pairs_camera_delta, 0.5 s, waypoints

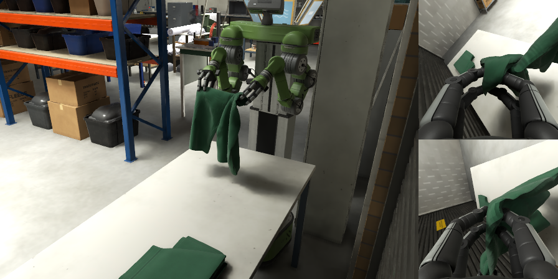R -34 -257 1762, -35 83 -44, 34 55 76, 0, tips 19 -4 148, 18 11 148, -18 8 148, -18 -8 148. L 165 -185 1615, -65 73 -20, -23 6 97, 1, tips 18 10 144, 18 -7 144, -18 -9 144, -18 6 142. Base. Camera 1702, 1 -91 -41

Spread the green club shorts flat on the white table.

R: position x=+3 y=-3 z=+3 rotation rx=-0.5 ry=+0.0 rz=-0.1 thumb thumb_x=-1 thumb_y=+32 thumb_z=-22 index index_x=+0 index_y=-46 index_z=-33 middle middle_x=+0 middle_y=-44 middle_z=-34 ring ring_x=+0 ring_y=+43 ring_z=-33 | L: position x=+3 y=-3 z=+3 rotation rx=-0.1 ry=-0.1 rz=+0.2 grip=-1 thumb thumb_x=+0 thumb_y=-24 thumb_z=-14 index index_x=+0 index_y=+33 index_z=-23 middle middle_x=+0 middle_y=+34 middle_z=-23 ring ring_x=+0 ring_y=-31 ring_z=-20 | base forward=-43 left=-10 turn_left=+2.5
